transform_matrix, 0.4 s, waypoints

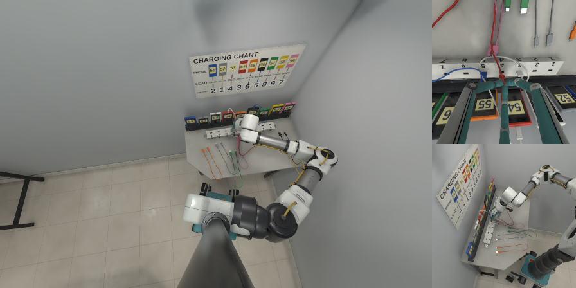R 554 -18 96, 34 23 -91, 11 95 28, 0, tips 0 -4 201, 3 4 200, -5 5 200. Base. Camera 38 4 1079, 35 7 -93, 20 -98 0
matrix: -0.935 0.114 0.336 0.554 0.197 0.954 0.226 -0.018 -0.295 0.278 -0.914 0.096; gripper: 0.000; thumb: 0.000 -0.004 0.201; index: 0.003 0.004 0.200; middle: -0.005 0.005 0.200
base: 0.000 0.000 0.000

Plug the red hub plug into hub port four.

matrix: -0.937 0.116 0.329 0.552 0.207 0.943 0.259 -0.019 -0.280 0.311 -0.908 0.093; gripper: 0.017; thumb: 0.000 0.014 0.194; index: -0.013 -0.008 0.192; middle: 0.013 -0.008 0.192
